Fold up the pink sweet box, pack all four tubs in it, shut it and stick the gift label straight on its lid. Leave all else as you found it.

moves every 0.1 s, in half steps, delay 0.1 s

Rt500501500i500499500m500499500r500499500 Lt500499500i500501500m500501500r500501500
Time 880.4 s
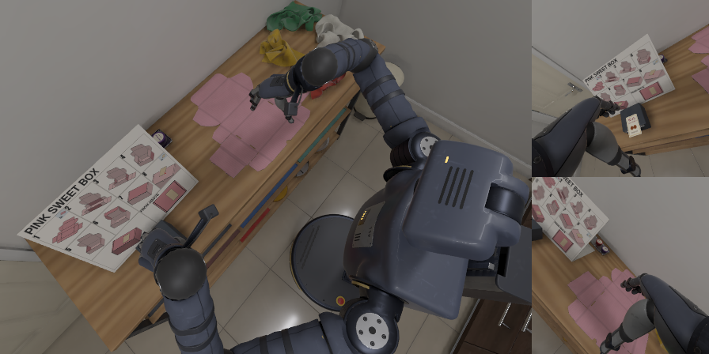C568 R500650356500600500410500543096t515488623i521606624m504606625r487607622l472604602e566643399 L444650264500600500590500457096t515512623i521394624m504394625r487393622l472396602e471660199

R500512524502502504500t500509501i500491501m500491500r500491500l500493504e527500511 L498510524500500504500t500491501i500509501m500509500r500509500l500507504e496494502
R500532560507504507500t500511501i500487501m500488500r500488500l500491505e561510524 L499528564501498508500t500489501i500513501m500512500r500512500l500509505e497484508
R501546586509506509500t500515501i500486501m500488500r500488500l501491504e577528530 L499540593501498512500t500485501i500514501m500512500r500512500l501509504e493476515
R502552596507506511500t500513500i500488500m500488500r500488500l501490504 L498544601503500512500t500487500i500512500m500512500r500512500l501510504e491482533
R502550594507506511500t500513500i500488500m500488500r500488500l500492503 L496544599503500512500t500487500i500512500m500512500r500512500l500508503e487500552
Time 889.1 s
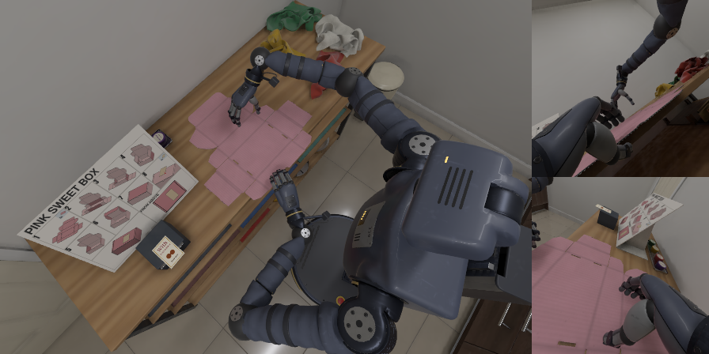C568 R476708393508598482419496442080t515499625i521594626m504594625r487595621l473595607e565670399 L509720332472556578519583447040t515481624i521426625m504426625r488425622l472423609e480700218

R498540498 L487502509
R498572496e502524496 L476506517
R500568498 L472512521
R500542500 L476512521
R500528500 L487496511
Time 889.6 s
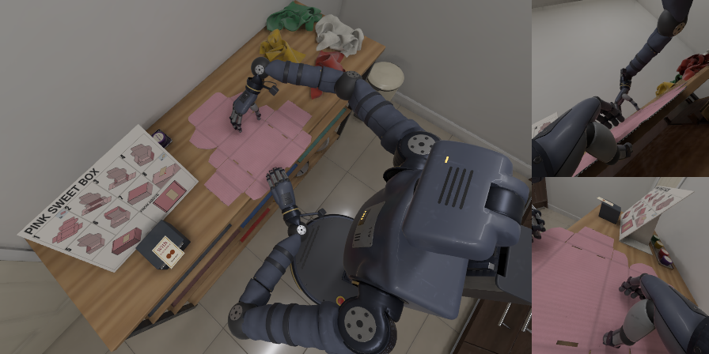C568 R476719392508598482419496442080t515499625i521594626m504594625r487595621l473595607e566674398 L505722336472556578519583447040t515481624i521426625m504426625r488425622l472423609e479700219

R502528500 L494478503e490482505
R504530502 L492466505496500498500
Rt500503500 L487456515490500497500
L480434524481500494500e466432526
R504530502t500504501 L475414529473500491500t500499500e458394538
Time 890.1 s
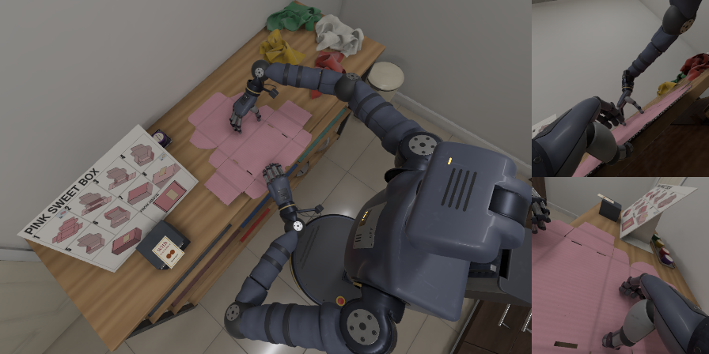C568 R475720392508598483418497442082t515497624i521594626m504594625r487595621l473595607e565674398 L503716338473558576520581445041t515482624i521426625m504426625r488425622l472423609e477694221

Rm500501501 L469406535469500489500e458368542
Rt500505501 L464410540467500487500t500497500e470356543
L458414544465500488500e484350542
Rt500506501m500502501e506512499 L453418549465502488500t499496500e500350536
L447426554467502487500t499496500e514358537
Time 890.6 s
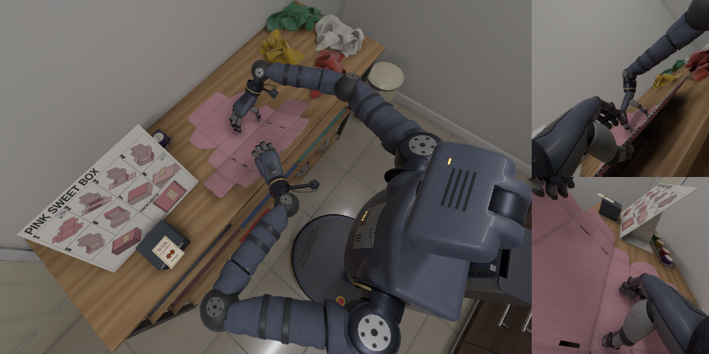C568 R475720392508598484418497442082t515497624i521594626m504594625r487595621l473595607e565674398 L495693345479579557526561425042t515483625i521426625m504426625r488425622l472423609e468661231

L443430556469500489500t499496500
Rt499506501 L438440559473500491500t500496499
Rt499507501 L441452556477500490500t500496499
L480488520t500496499
L526528477e497500488
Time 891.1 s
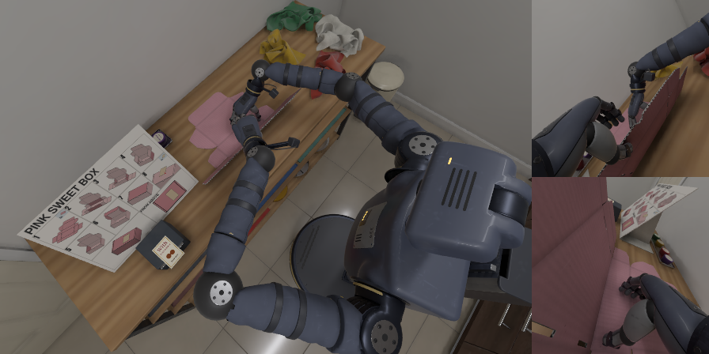C568 R475720392508598484418497442081t515498624i521594626m504595625r487595621l473595607e565674398 L481676359488593535530537412040t515481624i521426625m504426625r488425622l472423609e474631243

Rt499507500 L550552455502498500500e487520475
L549556453
Rm501501501 L548560457502500500500t500499500
L543556463502500500500t499500500
L526536477
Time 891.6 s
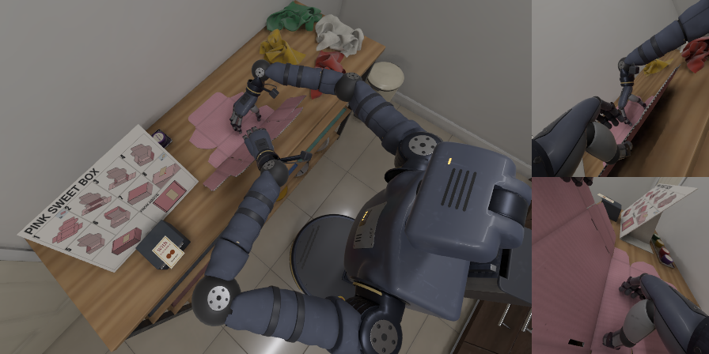C568 R475720392507598484418497442081t515498624i521594626m504595625r487595621l473595607e565674398 L493686349488593535531537412038t515478624i521426625m504426625r488425622l472423609e472636238

Rt499508501m500500501 L507514493500500500500t499501500
hold
Lt500502500
hold
hold
Rt499509502 L494504505t500501501
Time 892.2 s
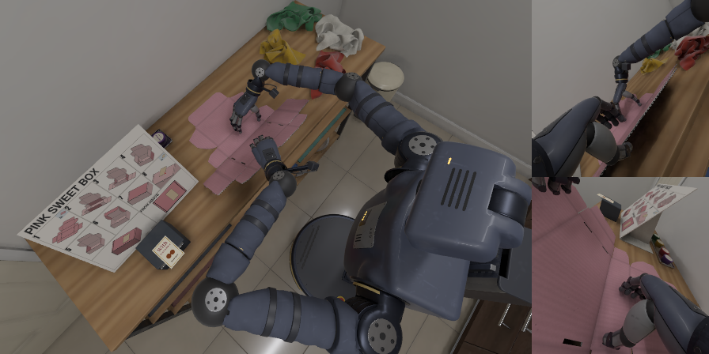C568 R475720392507598484418496442081t515498624i521594626m504595625r487595621l473595607e565674398 L496691345487593536531538413040t515481624i521426625m504426625r488425622l472423609e471640237

L493504507
Rt498509502m500499501 L493504507
hold
Rt499505501 L496504504t500498500
Rt500508500i500497500m500498500
R504524502t500516501i500492501m500496500r500494500l500496501 L500504502498498498500t500502499i500496500m500496500r500497500l500496500
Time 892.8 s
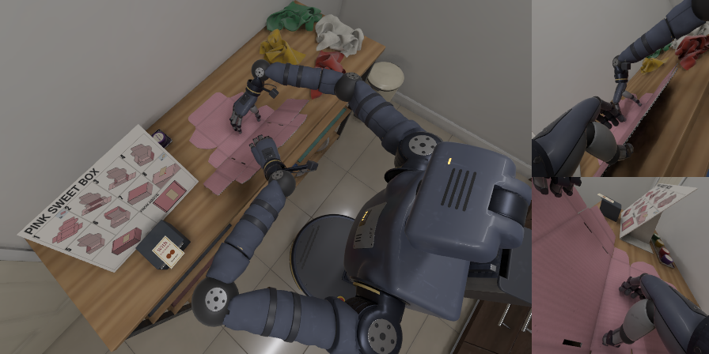C568 R475720392508598484418497442081t515498625i521594626m504594625r487595621l473595607e565674398 L496691346487593536531538413041t515482625i521426625m504426625r488425622l472423609e471640237

R507488509496502502500t501533499i499484501m500492500 L518508496493492495500t500512499i500488500m500488500r500488500l500488500
R508450519495506509500t503550493i499476499m500485499r500494500 L536514494491484493500t500524499i500480500m500480500r500482500l500482497e509490533
R512434535494514521500t503543489i499478497m500486498l499500500 L537520504493476493500t500526499i500475500m500475500r500480500l500480494e513500553
R521446548497520528500t499484500i501504499m500496500r500494500l500496500 L530526515497468492500t500521498i500480499m500479499r500481500l500485494e514510563
R499514486501494494500t498464504i501518500m500506501r500499500l499502499 L496492496502508502500t500510499l500490495
